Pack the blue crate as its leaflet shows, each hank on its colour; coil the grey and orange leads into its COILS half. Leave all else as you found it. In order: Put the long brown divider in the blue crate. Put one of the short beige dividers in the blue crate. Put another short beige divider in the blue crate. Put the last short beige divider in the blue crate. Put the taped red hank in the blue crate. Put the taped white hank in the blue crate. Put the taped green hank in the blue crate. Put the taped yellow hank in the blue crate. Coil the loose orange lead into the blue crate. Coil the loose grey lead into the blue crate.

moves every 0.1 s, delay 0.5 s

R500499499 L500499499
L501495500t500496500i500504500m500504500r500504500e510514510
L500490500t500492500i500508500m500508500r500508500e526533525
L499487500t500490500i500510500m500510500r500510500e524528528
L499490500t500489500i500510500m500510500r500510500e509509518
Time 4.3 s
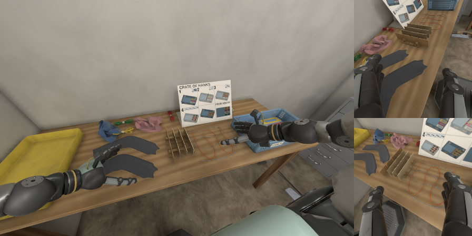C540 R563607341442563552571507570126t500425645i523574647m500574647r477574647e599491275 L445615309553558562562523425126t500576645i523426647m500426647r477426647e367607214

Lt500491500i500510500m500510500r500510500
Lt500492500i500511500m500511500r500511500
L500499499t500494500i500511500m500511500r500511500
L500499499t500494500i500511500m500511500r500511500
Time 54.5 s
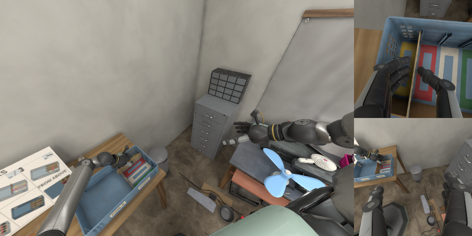C540 R563607341442563552571508570126t500425645i523574647m500574647r477574647e600491274 L415693359522586546580511441014t500518644i523486647m500486646r477486647e403628250

L499467499e486483512
Le493491506
hold
L499499499500500500500
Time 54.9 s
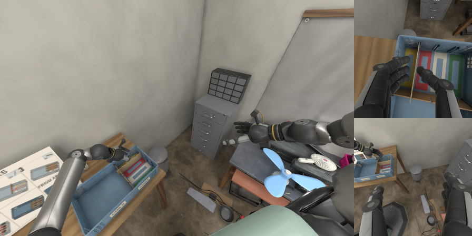C540 R563607341442563552571508570126t500425645i523574647m500574647r477574647e600491274 L415675359522586547580511442014t500517645i523485647m500485646r477485647e401626252

hold
L498499498501499500500
L493500497502497499500
L486500494503493497500e493505485
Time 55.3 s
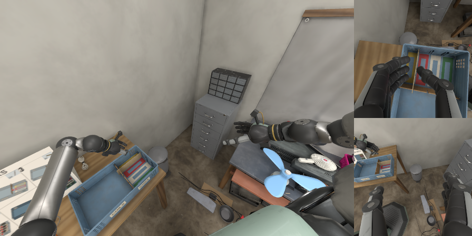C540 R563607341442563552571508570126t500425645i523574647m500574647r477574647e600491274 L415661359522586546580511442015t500517645i523485647m500485646r477485647e397620256

L480500492505489495500e488506477
L473498489507486494500e486508468
L468494486509485494500e484508460
L464489483512484494500e482506454
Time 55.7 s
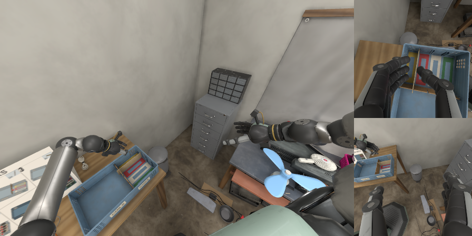C540 R563607340442563552571508570126t500425645i523574647m500574647r477574647e600491274 L414661359522585547581511443015t500517645i523485647m500485646r477485647e397621256

L464483480514484495500e481503448
L467476478515486495500e481498446
L472468476516488495500e481493445
L480461475517490496500e481487445
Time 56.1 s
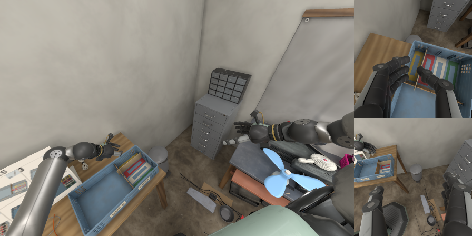C540 R563607340442563552571508570126t500425645i523574647m500574647r477574647e600491274 L404661356518580557591509458015t500517645i523485647m500485646r477485647e392623246

L490456475518493496500e482482447
L501453476518497496500e484478453
L511451477517501496500e485475458
L519452478516503496500e486474465
